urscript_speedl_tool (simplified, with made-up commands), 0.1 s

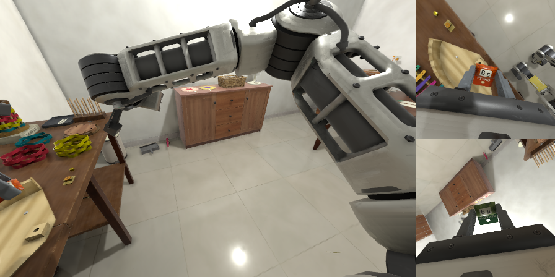R -184 127 414, -15 43 89, -96 -27 -3, 44. L -413 230 187, -3 98 18, 87 12 -49, 45. Base. Camera 421, 0 53 85, 100 0 0

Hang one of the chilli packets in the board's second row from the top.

right: speedl(in_tool([0.000, 0.000, 0.000, 0.00, 0.00, 0.00]), a=5)
right: rq_move(159)
left: speedl(in_tool([0.000, 0.000, 0.000, 0.00, 0.00, 0.00]), a=5)
left: rq_move(159)
set_base([0.002, 0.000, 0.09])
